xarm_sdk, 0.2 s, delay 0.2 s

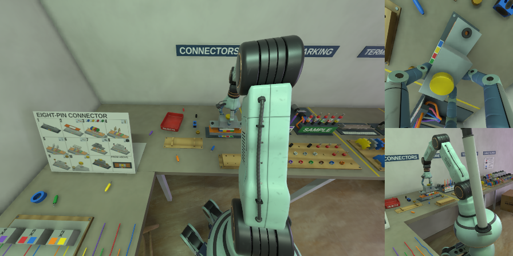R 302 -401 113, -1 0 -100, 69 -72 -1, 54, tips 0 -45 147, 20 21 144, -20 21 144. Base. Head -45 45. Camera 39 153 609, 50 -50 -71, -70 -71 0
arm.set_servo_cartesian([302.4, -401.1, 113.3, -179.7, 0.2, 44.0])
arm.set_gripper_position(321)
arm.move_thumb(0.0, -45.4, 146.9)
arm.move_index(20.3, 21.5, 143.6)
arm.move_middle(-20.4, 21.5, 143.8)
base.move(0.0, 0.0, 0.0)
head.move(-44.6, 45.1)

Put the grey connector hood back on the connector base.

arm.set_servo_cartesian([302.3, -400.3, 98.5, -179.8, 0.7, 44.0])
arm.set_gripper_position(232)
arm.move_thumb(0.0, -30.1, 144.4)
arm.move_index(19.3, 14.5, 142.6)
arm.move_middle(-18.4, 14.5, 142.8)
base.move(-0.1, 0.0, 0.0)
